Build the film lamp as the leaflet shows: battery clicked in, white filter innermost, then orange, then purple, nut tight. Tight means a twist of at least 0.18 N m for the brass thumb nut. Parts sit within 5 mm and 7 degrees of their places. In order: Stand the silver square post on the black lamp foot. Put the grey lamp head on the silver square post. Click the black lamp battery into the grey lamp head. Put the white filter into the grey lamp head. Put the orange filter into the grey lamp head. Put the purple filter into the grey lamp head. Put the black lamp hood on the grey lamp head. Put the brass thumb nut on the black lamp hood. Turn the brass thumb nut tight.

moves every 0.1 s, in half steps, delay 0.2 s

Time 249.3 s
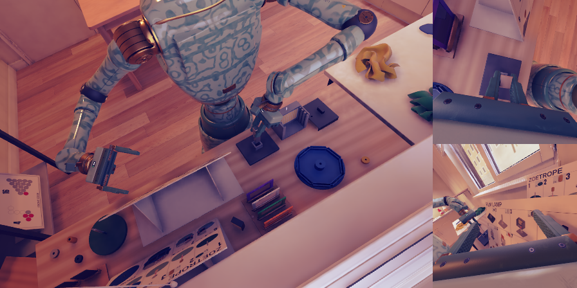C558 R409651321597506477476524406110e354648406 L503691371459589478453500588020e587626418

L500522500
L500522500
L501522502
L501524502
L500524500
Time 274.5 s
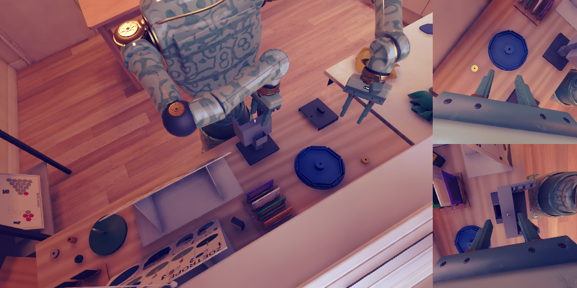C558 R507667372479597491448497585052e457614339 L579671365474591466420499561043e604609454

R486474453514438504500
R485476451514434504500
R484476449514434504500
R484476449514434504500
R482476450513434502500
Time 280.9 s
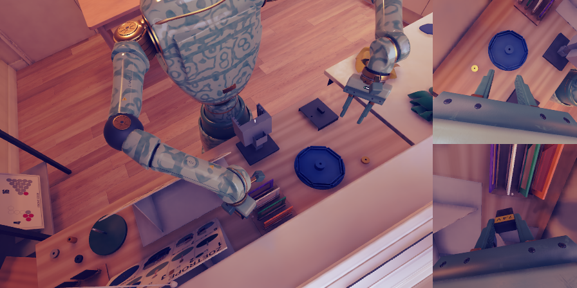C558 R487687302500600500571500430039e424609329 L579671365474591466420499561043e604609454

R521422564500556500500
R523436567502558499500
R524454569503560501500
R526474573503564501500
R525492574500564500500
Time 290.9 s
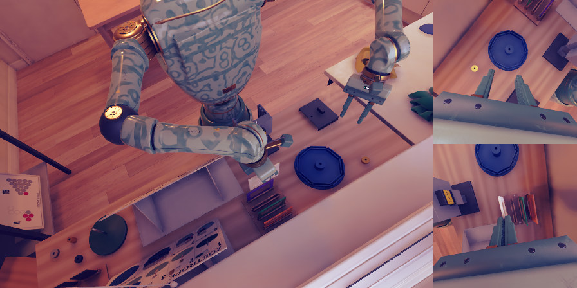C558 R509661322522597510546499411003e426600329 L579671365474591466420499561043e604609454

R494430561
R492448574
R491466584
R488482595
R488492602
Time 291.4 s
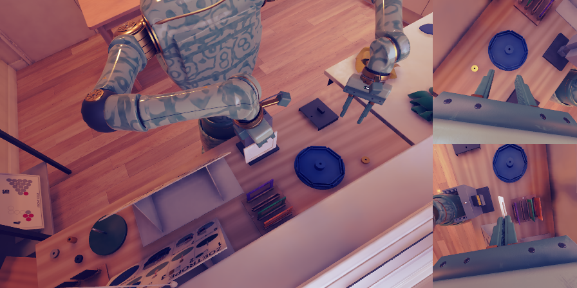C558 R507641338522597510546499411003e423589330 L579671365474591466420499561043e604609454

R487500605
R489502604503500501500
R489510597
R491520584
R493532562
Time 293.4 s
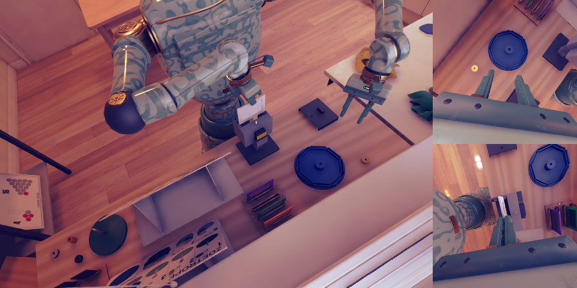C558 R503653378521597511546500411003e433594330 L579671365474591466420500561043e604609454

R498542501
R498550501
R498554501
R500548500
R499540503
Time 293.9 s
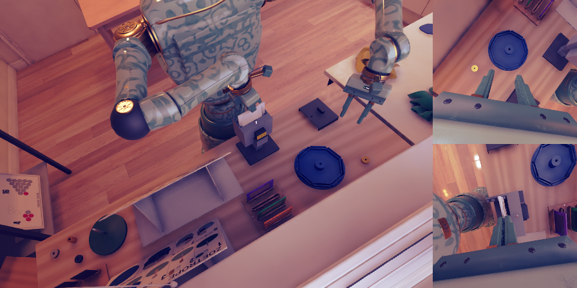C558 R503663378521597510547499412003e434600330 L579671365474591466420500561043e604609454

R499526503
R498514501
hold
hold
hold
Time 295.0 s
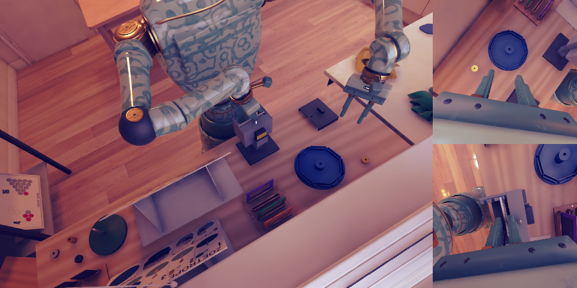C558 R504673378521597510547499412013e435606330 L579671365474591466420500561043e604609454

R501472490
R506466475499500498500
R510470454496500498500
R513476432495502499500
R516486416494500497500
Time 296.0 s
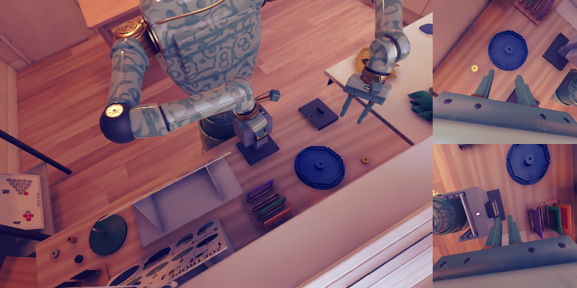C558 R508666353525597505547493412013e426601329 L579671365474591466420500561043e604609454

R520536396491500496500
R521536397491502496500
R519536398490502494500
R519534398490500494500
R519532403491500496500
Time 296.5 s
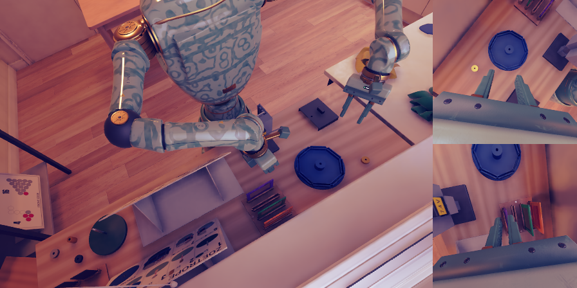C558 R513675326528596498546485413013e427606329 L579671365474591466420500561043e604609454

R517530411493500495500
R516524428493500495500
R511518447494500497500
R509510467
hold
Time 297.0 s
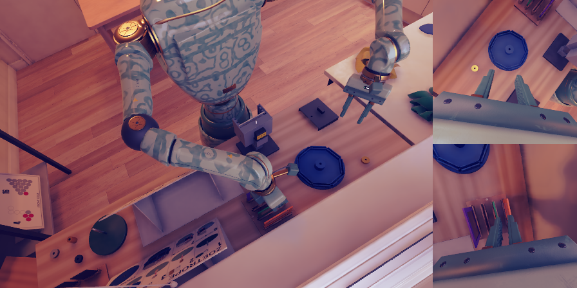C558 R517683302532594492545477414013e434613330 L579671365474591466420500561043e604609454

R502500499
hold
hold
R500514500499502498511
R498528501
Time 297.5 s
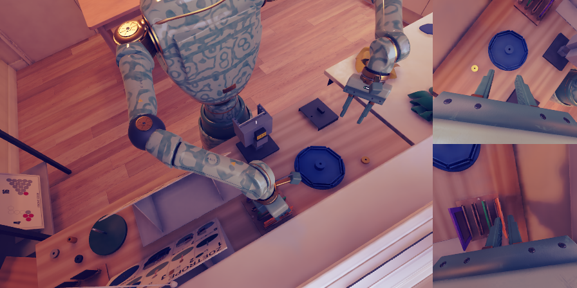C558 R518685297532594490545476414013e436615331 L579671365474591466420500561043e604609454

R499540503
R499544503497500499500
R498538501
R498526501
R500512500
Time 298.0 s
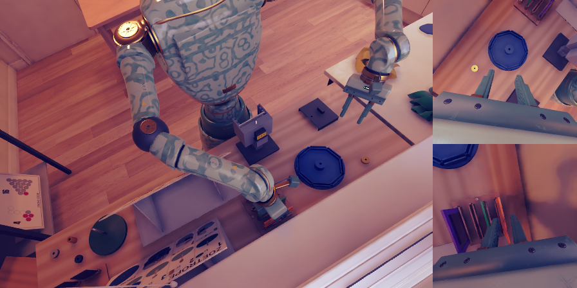C558 R518693297533594489544475414024e437619332 L579671365474591466420500561043e604609454

hold
hold
hold
R498498501500500500476
hold
hold
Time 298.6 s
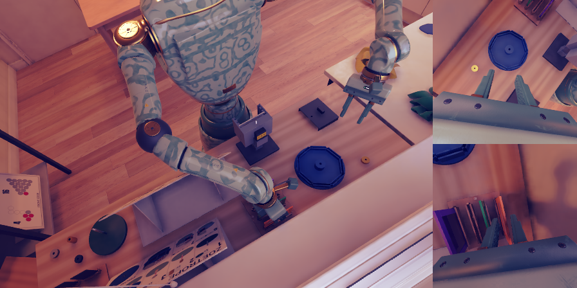C558 R518696297533594489544474414024e438622333 L579671365474591466420500561043e604609454

hold
R502492499
R502480499
R502462499
R500448500
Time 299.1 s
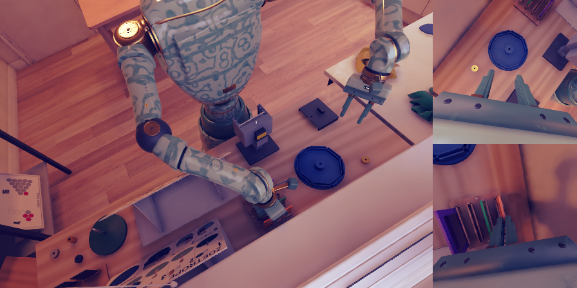C558 R518696298533594489544475413004e438621332 L579671365474591466420499561043e604609454

R497438506
R494432522502500499500
R490426538505500501500
R488426555
R485426569506500503500
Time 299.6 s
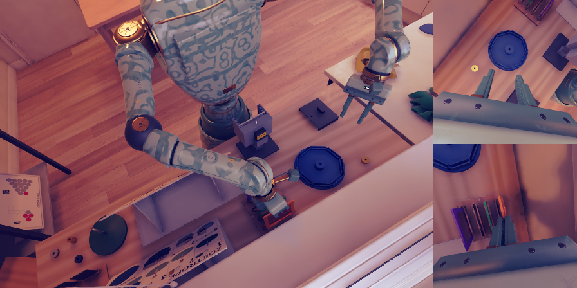C558 R518682299533594489544474414003e433613330 L579671365474591466420499561043e604609454

R483426577507500505500
R481428583507500505500
R482428585507500505500
R482426585509500504500
R481428583509498504500
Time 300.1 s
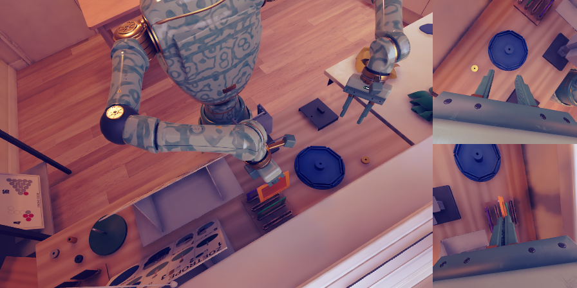C558 R514663317531595493544479413003e426600329 L579671365474591466420499561043e604609454

R482428585507498505500
R482428585507500505500
R482434585507500505500
R481446586507500505500
R481468586509498504500
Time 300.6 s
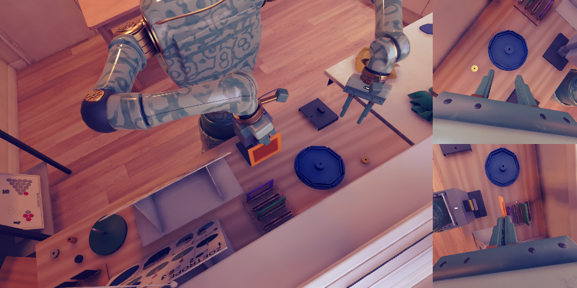C558 R510644338528596499545486412003e423589330 L579671365474591466420499561043e604609454

R480492588510498506500
R480518593510500506500
R479538595507500505500
R481548590507498505500
R482548580508498502500
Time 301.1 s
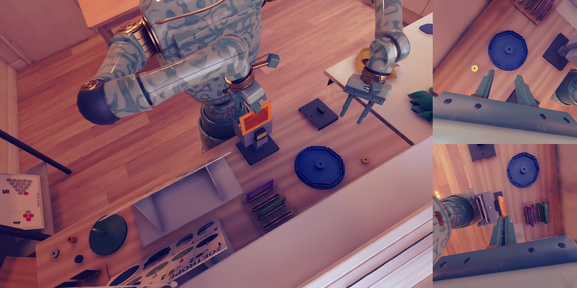C558 R505639361524597505546493412003e425585331 L579671365474591466420499561043e604609454

R485540565506500503500
R487528549504500502500
R493516532503500501500
hold
R498502504
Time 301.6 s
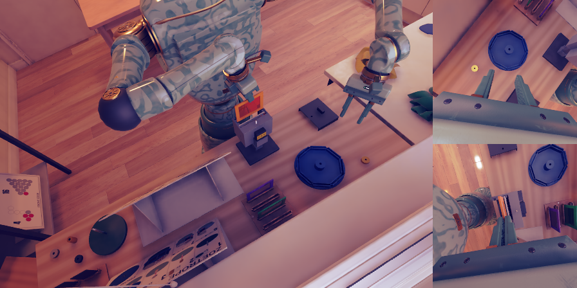C558 R502650380521597510547499412003e433591331 L579671365474591466420500561043e604609454

hold
hold
R500502500500498500500
R499508498
R499514498
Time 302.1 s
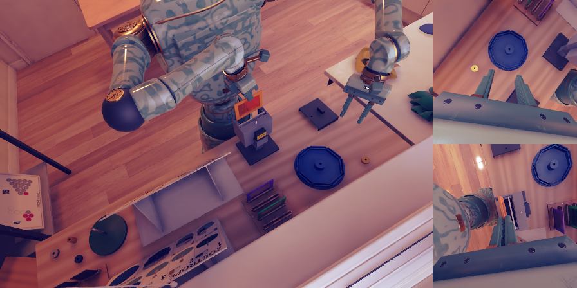C558 R501651382521597511547500412003e433592331 L579671365474591466420500561043e604609454

R498518501
R498520501
R498522501
R498530501
R499540503
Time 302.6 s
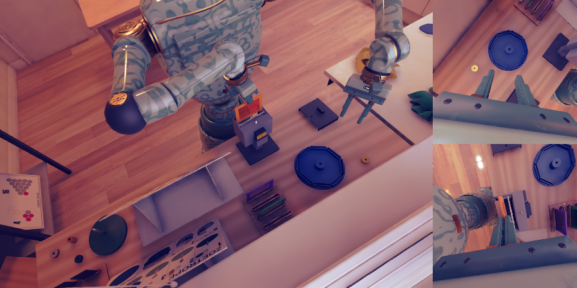C558 R501655382521597511547500412003e433594330 L579671365474591466420500561043e604609454

R499548503
R498554501
R498554501
R498546501
R498536501
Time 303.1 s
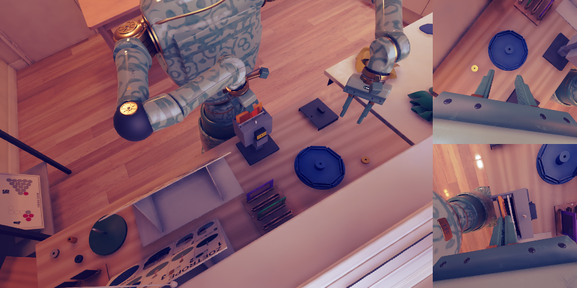C558 R501668382521597511547500412003e435601330 L579671365474591466420500561043e604609454

R498526501
R500518500
R498512501
hold
hold
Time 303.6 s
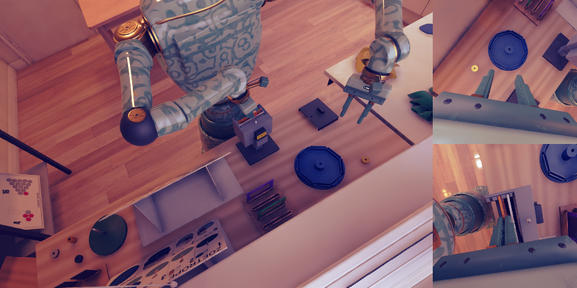C558 R501676382521597511547500412003e435607330 L579671365474591466420500561043e604609454

hold
R500502500500500500510 L485502490502502499482
R500502500500500500506 L467506480501506497500
R500492500 L449510468502508496500
R497476499 L433512461504510495500
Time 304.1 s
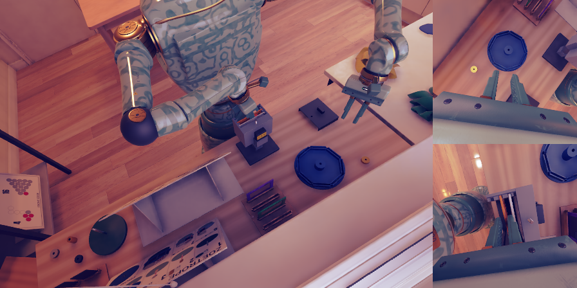C558 R501676382521597511547499412013e435607330 L577672363474591467421500561025e604609453

R496462493 L418514451503514494500
R490456483500502500500e479464496 L410516446503516494500
R483452466499506498500 L407516443505516493500
R473452451501508497500 L406516442505516493500
R464456435501510495500 L407516444503516494500
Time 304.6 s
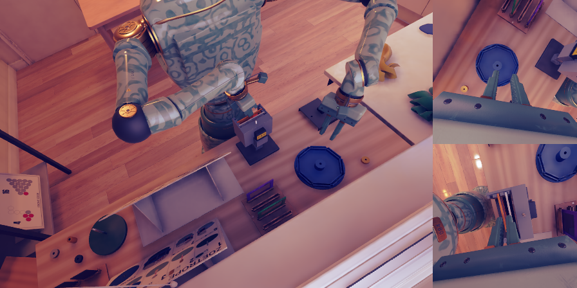C558 R500668379522597510546499411008e433602330 L557676352475593473429501570025e599610435

R459460422501512495500 L405516445504516495500
R456462417500512496500 L407516443504516495500
R454462413500514496500 L406518442503516494500
R454462413500514496500 L407518443503516494500
R454464413502514496500 L410516446504516495500
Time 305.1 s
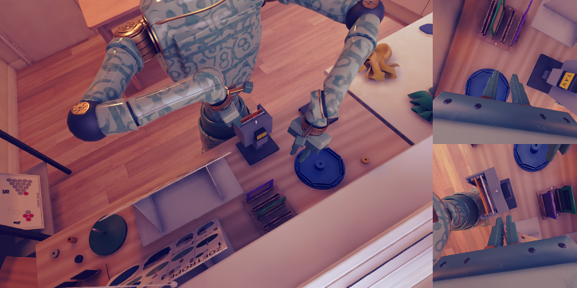C558 R489657360527596508537498407008e410596329 L532680337477596482440501580025e584612410

R454464413502514496500 L415516450502516496500
R454464413501514495500 L424514454502514496500
R455472415500514496500 L442510464501510497500
R454482413500514496500 L460506475502506499500
R457498414501512495500 L481502488500504500500
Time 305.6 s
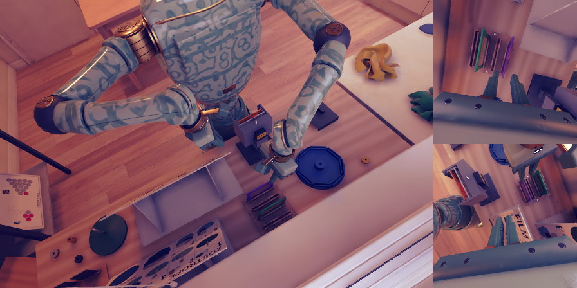C558 R476647337533594506525498403008e388595335 L510685324479597488452500588025e559615392

R455512415501512495500
R455524415501514495500
R455532415501514495500
R458532425502512496500e488510507
R463528433501510497500e493506504
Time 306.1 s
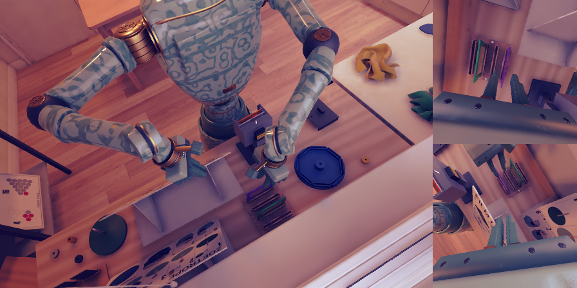C558 R464650314539592504513499401008e377598341 L506685321479597489455500589025e551616389

R472522449501508497500
R481516464499506498500
R489506481499504498500
hold
hold
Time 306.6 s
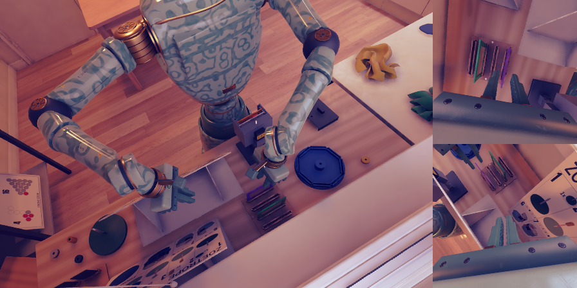C558 R456656300542591502506500400008e375601342 L506685321479597489454500589025e552616389

R501500502
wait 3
R501500502
hold
R501498502
R501498502
hold
L498504501
L495514499
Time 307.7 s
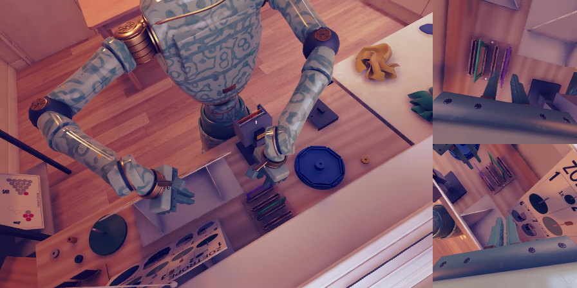C558 R456656300542591502505500400008e375601342 L506685321479597489454500589025e551616389

L492526498
L489534497
L489538497499498498500
L489538497
L494530497
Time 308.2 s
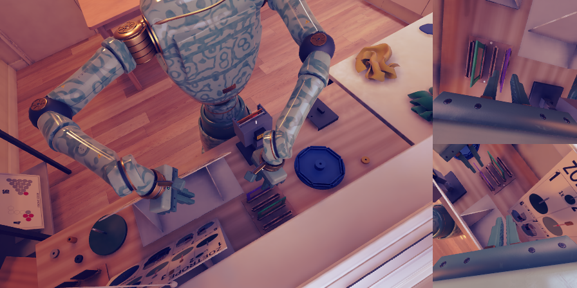C558 R456656300542591502505500400008e375601342 L504690321479597489455500589025e549619389

L495522499
L497512499
hold
hold
hold
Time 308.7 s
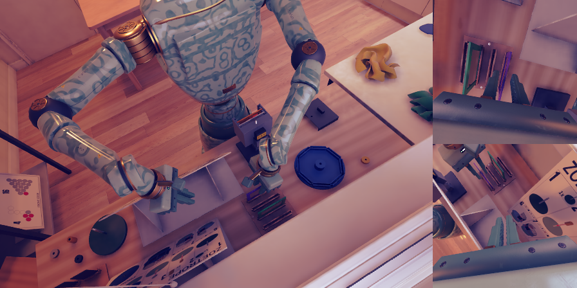C558 R456656300542591502505500400008e375601342 L502698320480597489454501589025e544623389

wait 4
L498498501500500500476
hold
hold
L501498502
L501492502
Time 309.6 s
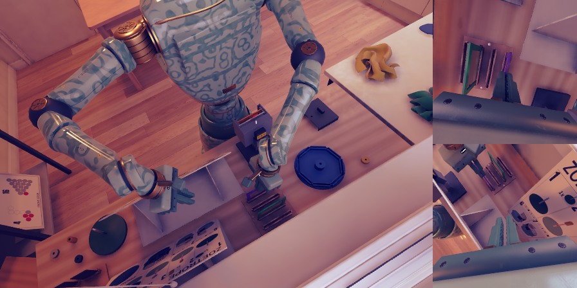C558 R456656300542591502505500400008e375601342 L502698320480597489454501589003e544623389

L501482502
L499466503
L499452503
L499438510
L498430520
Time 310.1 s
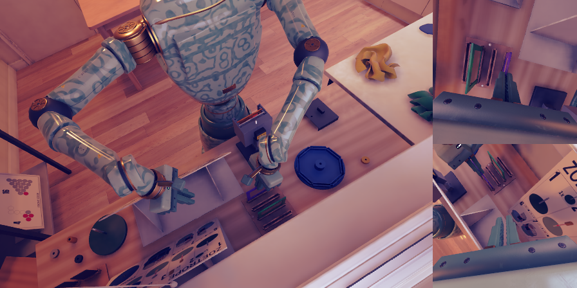C558 R456656300542591502505500400008e375601342 L502693320480597488454501589003e546621389

L497424534
L494424550
L494422564
L493424571
L493424576
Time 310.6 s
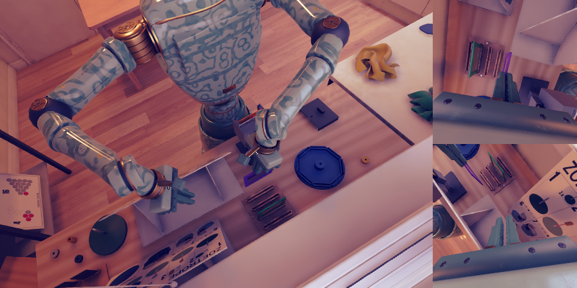C558 R456656300542591502505500400008e375601342 L502674328480597488454502589003e556609390

L492426577
L491424579503500501500
L493426578
L491432579
L490448582503500501500
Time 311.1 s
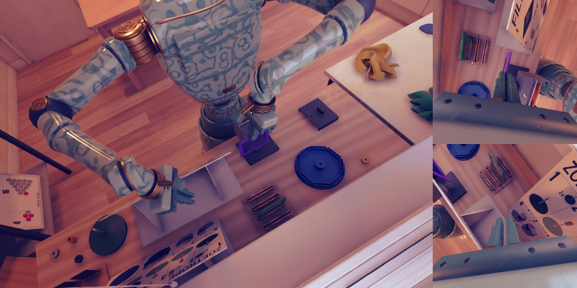C558 R456656300542591502505500400008e375601342 L500654348480597488453501588003e568596397

L491468587
L491492591
L492512588503500501500
L491524579
L493526567
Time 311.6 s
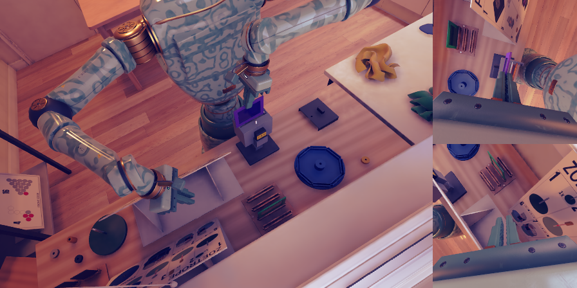C558 R456656300542591502505500400008e375601342 L499645370480597488453501588003e576588404

L494522552
L496514533
L497506515
hold
hold
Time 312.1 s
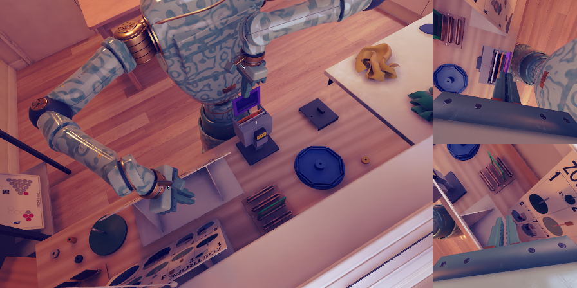C558 R456656300542591502505500400008e375601342 L497651384479597489453500588003e579591406

L498504501
L497508502
L497514502
L497518502
L499522503
L499524503
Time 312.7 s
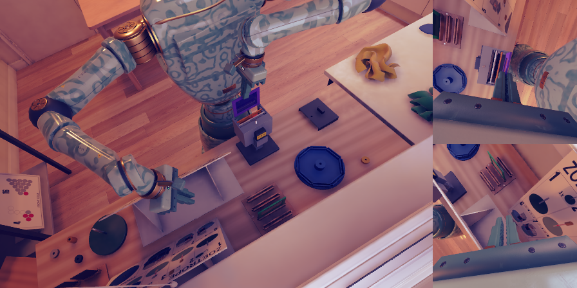C558 R456656300542591502505500400008e375601342 L497652384479597489453500588003e579593406

L501528502
L500536500
L500548500
L498556501
L499556503
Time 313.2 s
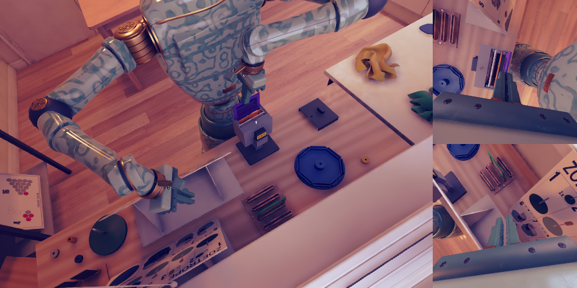C558 R456656300542591502505500400008e375601342 L497660384479597490453499588003e579597405

L501552502
L501542502
L500530500
L500518500
L499512503
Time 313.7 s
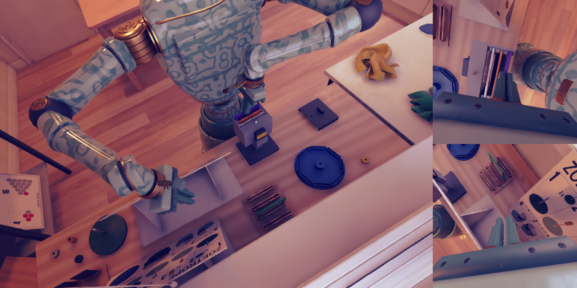C558 R456656300542591502505500400008e375601342 L497674384479597490453500588003e578606404

L501506502
hold
hold
hold
L498500501500500500510
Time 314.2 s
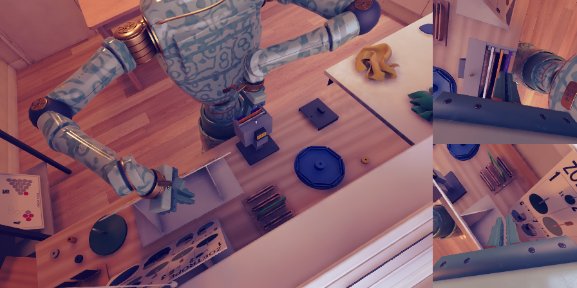C558 R456656300542591502505500400008e375601342 L497677384479597489453500588003e578608404

L498500501500500500506
L500494500
L500482500
L504472502500498500500
L513466506502492499500
L529466511504484500500
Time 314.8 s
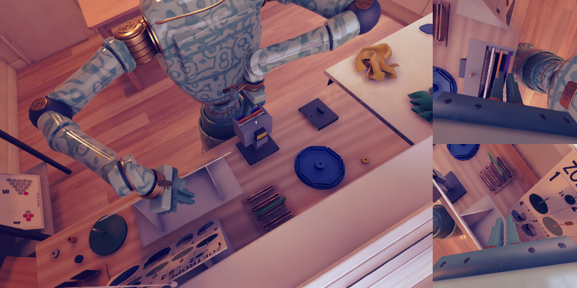C558 R456656300542591502505500400008e375601342 L497676384479597489453499588008e578607404

L546470515507474500500
L563484521511462498500
L579502523512452497500
L588520527512448497500
L592534530512446497500
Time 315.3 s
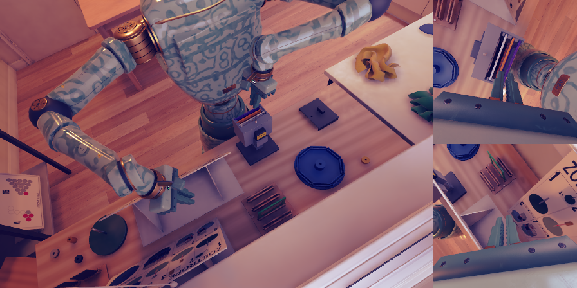C558 R456656300542591502505500400008e375601342 L506668387481598490437496578008e585603412

L592542530512446497500
L592546530511448496500
L591548528511448496500
L590548526510448494500
L588550527509448495500
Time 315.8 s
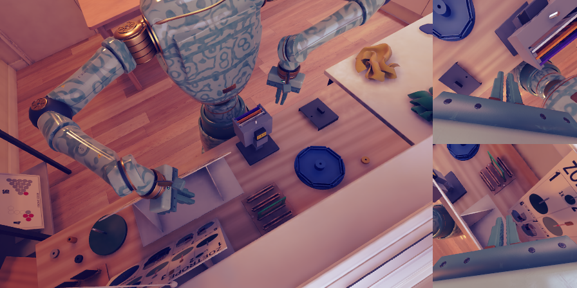C558 R456656300542591502505500400008e375601342 L530677394487599494408491538008e599608433

L589550529508446493500
L589548529508446493500e509508567
L591548528506446494500e504508562
L584544525506452494500e503508552
L577540524505456493500e500510544
